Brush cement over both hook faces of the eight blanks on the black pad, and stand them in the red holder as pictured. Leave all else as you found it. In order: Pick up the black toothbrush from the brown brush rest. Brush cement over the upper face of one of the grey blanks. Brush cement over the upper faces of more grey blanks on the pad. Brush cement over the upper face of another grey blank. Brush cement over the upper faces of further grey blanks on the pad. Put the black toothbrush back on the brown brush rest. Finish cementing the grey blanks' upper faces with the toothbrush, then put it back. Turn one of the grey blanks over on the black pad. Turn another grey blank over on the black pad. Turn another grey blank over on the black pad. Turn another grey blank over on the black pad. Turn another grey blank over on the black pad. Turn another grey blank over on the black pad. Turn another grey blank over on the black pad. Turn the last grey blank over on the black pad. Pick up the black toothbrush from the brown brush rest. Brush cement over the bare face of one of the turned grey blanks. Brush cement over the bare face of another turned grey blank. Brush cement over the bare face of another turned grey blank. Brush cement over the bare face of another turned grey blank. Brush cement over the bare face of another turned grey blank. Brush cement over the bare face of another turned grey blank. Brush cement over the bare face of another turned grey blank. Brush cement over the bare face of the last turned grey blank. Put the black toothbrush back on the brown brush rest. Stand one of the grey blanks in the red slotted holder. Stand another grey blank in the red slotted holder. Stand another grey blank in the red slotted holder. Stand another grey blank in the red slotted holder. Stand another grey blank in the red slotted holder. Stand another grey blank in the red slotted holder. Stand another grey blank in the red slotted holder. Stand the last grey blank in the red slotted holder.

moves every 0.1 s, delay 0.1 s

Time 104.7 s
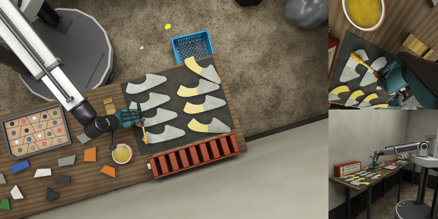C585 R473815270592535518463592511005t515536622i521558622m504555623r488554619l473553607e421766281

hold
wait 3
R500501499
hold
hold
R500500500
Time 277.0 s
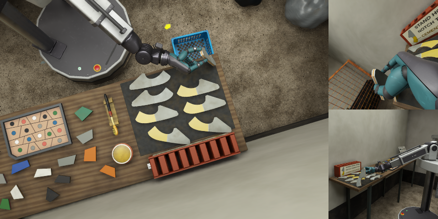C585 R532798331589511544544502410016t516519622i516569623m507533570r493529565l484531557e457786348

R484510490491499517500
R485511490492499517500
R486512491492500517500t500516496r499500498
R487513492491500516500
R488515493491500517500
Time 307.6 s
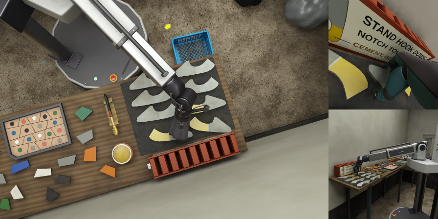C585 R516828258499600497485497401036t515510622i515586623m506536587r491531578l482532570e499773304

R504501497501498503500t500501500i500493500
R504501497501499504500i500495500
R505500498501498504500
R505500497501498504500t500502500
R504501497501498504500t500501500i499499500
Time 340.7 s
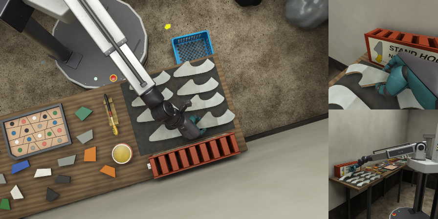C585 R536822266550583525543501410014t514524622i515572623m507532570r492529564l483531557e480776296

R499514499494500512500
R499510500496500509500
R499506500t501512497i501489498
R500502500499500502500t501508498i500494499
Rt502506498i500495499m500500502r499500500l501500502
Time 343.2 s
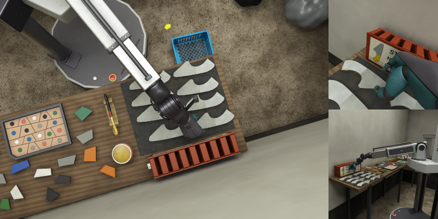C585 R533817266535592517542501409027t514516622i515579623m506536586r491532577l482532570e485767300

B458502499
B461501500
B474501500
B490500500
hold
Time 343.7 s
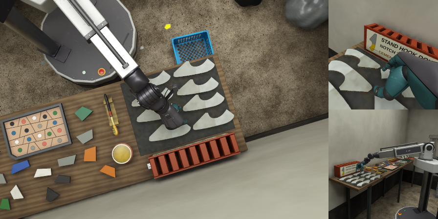C585 R515816275536592517542500409027t515516622i515579623m507536586r491532578l481532570e468767309

hold
hold
hold
hold
hold
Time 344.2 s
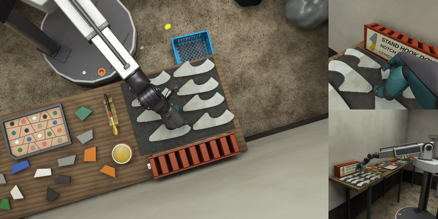C585 R516816275536592517542500409027t515516622i515579623m507536586r491532578l481532570e468767309

hold
Rt500499500i500502500m500501502
Rt500492501i501509499m499508514r499501505l500501503
Rt500483502i503517498m497525530r497515530l499505516
Rt500481501i505520497m497554533r494546543l494530533
Rt500482499i505515497m499554522r497561534l490554529
Ri503508498m501535507r498550513l492559511
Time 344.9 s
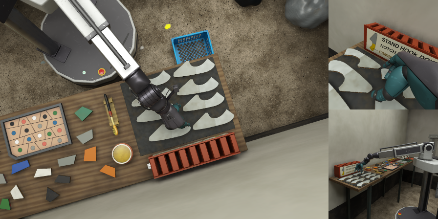C585 R516817275536592517542500409073t515498624i519598621m503575622r487560617l477549598e468767309

Rm501520499r501532498l496537497
Rr501516497l500518493
Ri500499500m500503499r501507498l500503499
R496496500500502501500t500504500i500496502m500495500r500497499l501495502
R490491501499505501500t500508500i500493502m500491500r500492499l500491504
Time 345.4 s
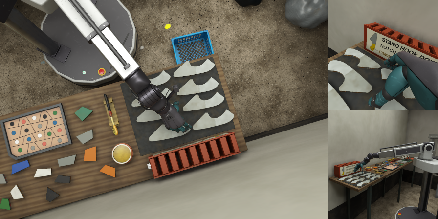C585 R516816275535592517542501409093t515490622i521602619m504603623r488604620l472598600e467766309

R483491502499509503500t500510500i500491503m500489500r500490499l500492503
R478495503499514504500t500510500i500491502m500489500r500490500l500493502
R476498503498517505500t500511500i500491502m500489500r500490500l501494502
R475499503498517506500t500511500i500491501m500489500r500489500
R475500503498517506500t500509500i500490501m500489500r500489500l500496501
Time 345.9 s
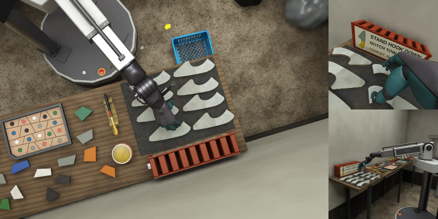C585 R506813276533594508523500403070t515504622i521590623m504587623r487590619l472586605e464763316

R475501502498518506500t500507500i500490500m500489500r500489500l500494502
R475501502498518505500t500506500i500490500m500489500r500489500l500492502
R475500503498517505500t500507500i500493500m500494500r500493500l500493501
R475500503499517506500t500507500i500493500m500496500r500495500l500496501
R475500502499518506500t500508500i500494500r500496500l500495500
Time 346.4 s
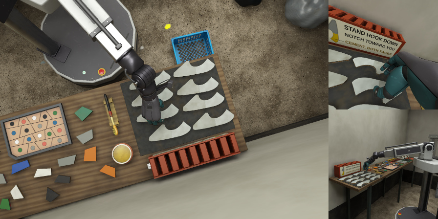C585 R492813277525597496491498400042t515516622i521575623m504571623r488573619l472577607e462761325

R475500502498518506500t500507500
R476501502498517506500t500504498i500494499m500497499l500497500
R476501502498517506500t500500499i500499500m499500500r500501500
R476500502498518506500t500501500r500501500
R475500502498518506500m500501500r500501500
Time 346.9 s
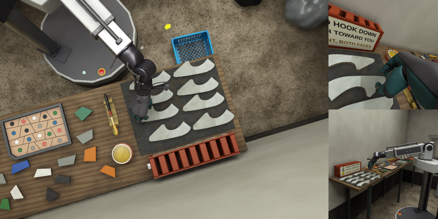C585 R478813278513598486460492409028t515525621i521567623m504568623r488570619l472572608e462762329

R475501502499518506500r500499500
R476501502499517506500
R476501502498517506500
R475501502499518506500
R475501501499518505500
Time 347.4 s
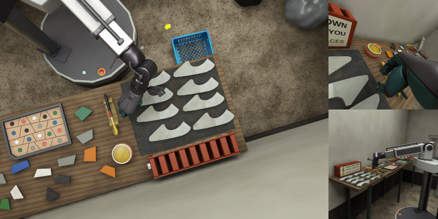C585 R462813279496598480432483429029t515526622i521569623m504569623r488569619l472572608e463764328

R476501501499518505500
R475501502499517506500
R472504502499517506500
R467507502499516505500
R468509502499512504500
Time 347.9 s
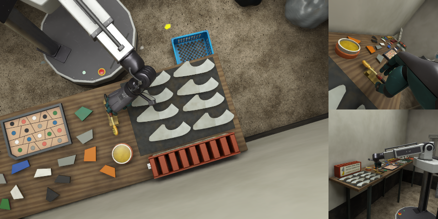C585 R449814280483597481416476452029t515526622i521569623m504569623r488569619l472572608e462766324

R475510502
R485508501500502501500
hold
hold
R503509498501500501500
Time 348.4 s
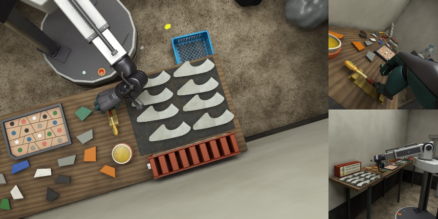C585 R437817281478596482412473462029t515526622i521569623m504569623r488569619l472572608e456770322

R504519497
R503521498
R502517499
R501511500
hold
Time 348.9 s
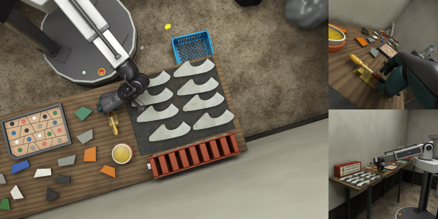C585 R438826280477596483412472462029t515526622i521569623m504569623r488569619l472572608e458778321

hold
hold
Rt500504500i500494500m500497500r500497500l500494500
Rt500505500i500493499m500495500r500495500l500493500
Rt500505500i500493499r500495500
R501500499t499505500i500495499m500495500r500495500l500495500
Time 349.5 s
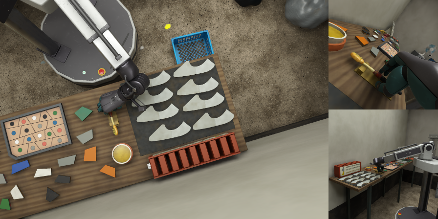C585 R438826281477596483412472462022t516529622i521564623m504566623r488567619l472567608e458778321

Rt499504500i500498500m500495500r500495500
Rt500504500i500499500m500495500r500495500l500496500
Rt500504500i500499500m500495500r500495500l501496500
Rt500505500i500497499m500495500r500495500
Rt500500499i500499500m500495500r500495500l500496500
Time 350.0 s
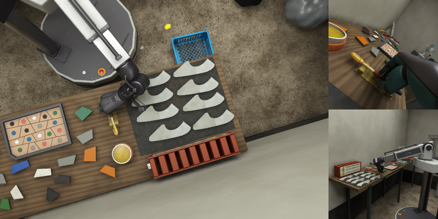C585 R438826280477596483412472462010t515535622i521560622m504558623r488558619l472560608e458778321

Rt500502499m500500499l500496500
Rt501509497i500497500m500499499
Rt502515495i499494499m500498499
Rt502517494i499492498m500496499
Rm500496498r500497499
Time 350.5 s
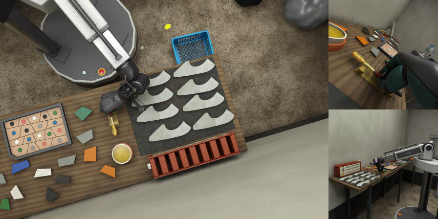C585 R438826280477596483412472462007t515537622i521559622m504557623r487554620l472556607e458778321

R500495500t501516494i500491498m500495498l500499500
R500487500501501498500
R500480499502502494500
R500477497504503490500
R500478495505504486500
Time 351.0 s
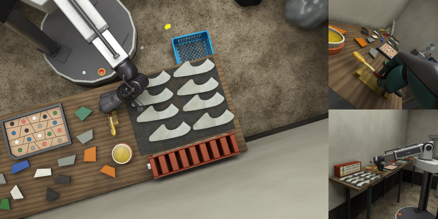C585 R438821281481597485410477463006t515536622i521558622m504556623r487553619l472555607e456772320

R501483493506504484500
R501489492507504484500
R502492491506504484500
R503494490506505484500
R503494490506505484500
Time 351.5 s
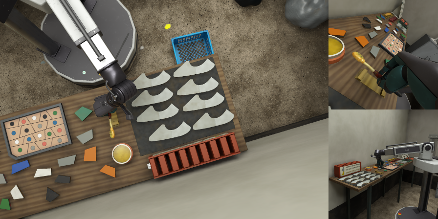C585 R440813277509600496405507469006t515536622i521558622m504556623r487553619l472555607e447757312

R502494490506504484500
R502494490506504484500
R503495490506504484500
R503496490506504484500
R503496490506505484500
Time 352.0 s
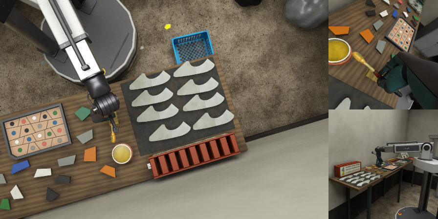C585 R442810272538592506410538480006t515536622i521558622m504556623r487553619l472555607e436750301

R503497489506505484500
R503498489507504484500
R503498490506504484500t500516493r501497499
R504498489506505483500
R504499489506504484500
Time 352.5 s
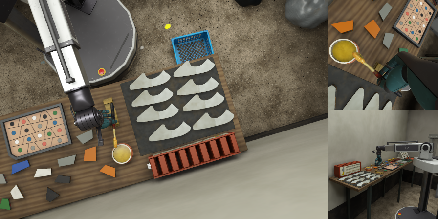C585 R444807267565575511425566493006t515536622i521558622m504556623r487553619l472555607e424749291

R504500489506504484500
R504500489506504484500
R504500489506504484500
R504500489506505484500
R504501491505504487500
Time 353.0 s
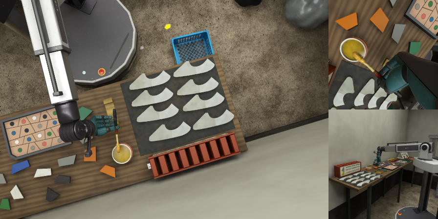C585 R447806261585550513449585507006t515536622i521558622m504556623r488553619l472555607e413754281

R503501493504503490500
R502500496502502494500
R501500498
R502500500500500499500
hold
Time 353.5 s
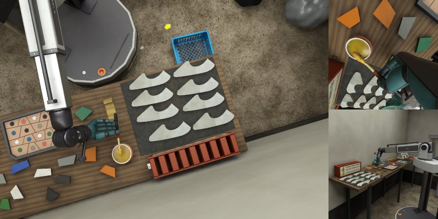C585 R448806258593535511463592515006t515536622i521558622m504556623r488553619l472555607e407758276

R501500500
R501505498
R501514495499499498500
R500520493498499497500
R500521493498500497500
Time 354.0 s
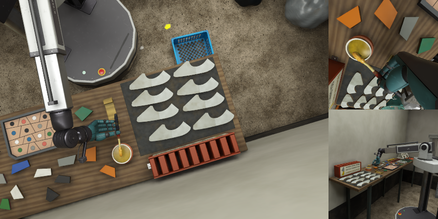C585 R448810256594533511466593513006t515536622i521558622m504556623r488553619l472555607e406764275

R500515495498500498500
R501507498t499516494r500498499
R501501499500500500500
R501500500
hold
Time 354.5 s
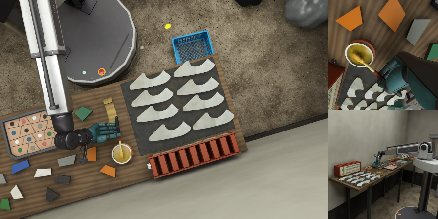C585 R448815255595530511468594512006t515536622i521558622m504556623r487553619l472555607e406768274

R501495501
R502485502
R511481507
R527484513500499500500
R540491516
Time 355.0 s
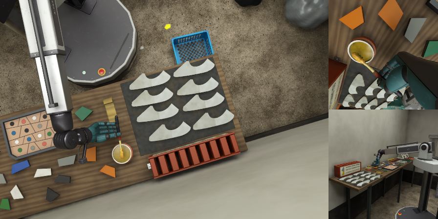C585 R450810256595531511468594512006t515536622i521558622m504556623r487553619l472555607e407763275

R547498517499498500500
R549501517
R548502517500499500500
R548503517500499500500
R548503517500498500500
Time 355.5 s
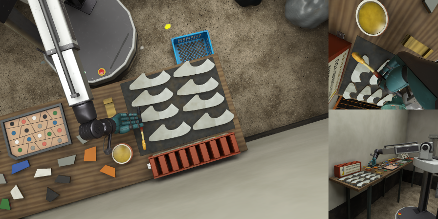C585 R474808265594531513468594510006t515536622i521558622m504556623r487553619l472555607e428762283

R548502517
R547502516499499499500
R548503517499499499500
R547503517500499500500
R548502517500498500500
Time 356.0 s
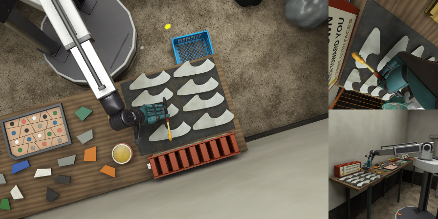C585 R503810276594531516468594508006t515536622i521558622m504556623r487553619l472555607e455763291

R547502516
R547503516499499500500
R547503517499499500500
R547504516
R546508516500499500500
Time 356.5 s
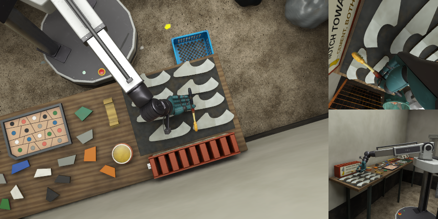C585 R529811285593531518467594507006t515536622i521558622m504556623r487553619l472555607e478765298

R538511514
R527511510
R516508505
hold
hold
